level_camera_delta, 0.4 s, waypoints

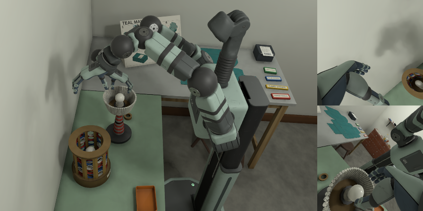R -64 1041 1140, 0 100 -2, 100 0 0, 62, tips 13 2 105, 18 76 105, 3 77 105, -10 77 102. L -144 751 815, 0 100 0, 99 0 11, 81, tips 13 10 103, 18 -89 104, 3 -89 105, -11 -90 102. Base. Camera 1368, 8 70 71, 99 -11 0

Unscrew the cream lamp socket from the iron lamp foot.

R499506499500512500501t500501500i500500500m500501500r500501500 L500500499 B500500500
